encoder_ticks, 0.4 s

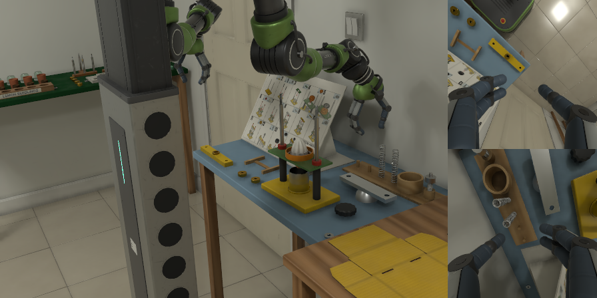R joints -26 9 74 -35 -52 -128, 553 -57 178, 7 -4 -100, -97 21 -8, 53, tips 0 -36 146, 12 34 146, -12 34 147. L joints 43 -20 121 -40 -96 -101, 223 448 280, 0 0 -100, -62 78 0, 49, tips 0 33 145, 12 -32 146, -12 -32 146. Torso joints 837. Base. Camera -492 -1212 732, 41 84 -37, 89 -46 -7
1753,2148,2894,1649,1462,592,53,0,-36,146,12,34,146,-12,34,147,2534,1824,3426,1591,956,901,49,0,33,145,12,-32,146,-12,-32,146,837,0,0,2048

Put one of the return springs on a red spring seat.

1801,2218,2737,1644,1593,589,53,0,-36,146,12,35,147,-12,35,147,2536,1823,3427,1591,958,900,49,0,33,146,12,-32,146,-12,-32,146,837,0,0,2048
